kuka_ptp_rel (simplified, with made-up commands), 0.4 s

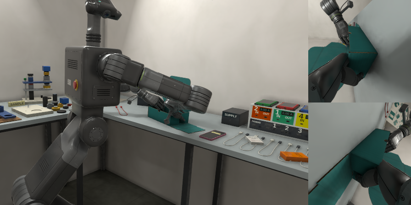R joints 70 36 -95 106 16 -37 -13, 534 -36 27, 85 -8 -52, -2 98 -19, 0, tips 16 41 123, 20 53 126, 4 51 124, -12 48 120, -27 48 109. L joints 37 51 -46 103 76 -37 -72, 525 182 30, 67 -6 -74, -1 100 -10, 4, tips 15 -41 122, 20 -60 123, 4 -61 124, -12 -62 120, -27 -65 109. Torso joints 305. Base. Camera -407 -1064 395, 57 80 -19, 82 -57 5

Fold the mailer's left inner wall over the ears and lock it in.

R: GRIP(0.5)
L: PTP_REL {A1 1.27, A2 -0.63, A3 -0.93, A4 0.77, A5 -4.04, A6 -2.49, A7 3.38}
L: GRIP(10.6)
L: SET_thumb({thumb_x -4.3, thumb_y 26.1, thumb_z 11.8})
L: SET_index({index_x 1.2, index_y -9.7, index_z 3.1})
L: SET_middle({middle_x -0.2, middle_y -10.9, middle_z 2.8})
L: SET_ring({ring_x -0.5, ring_y -7.9, ring_z 1.9})
L: SET_little({little_x -0.7, little_y -3.7, little_z 0.2})
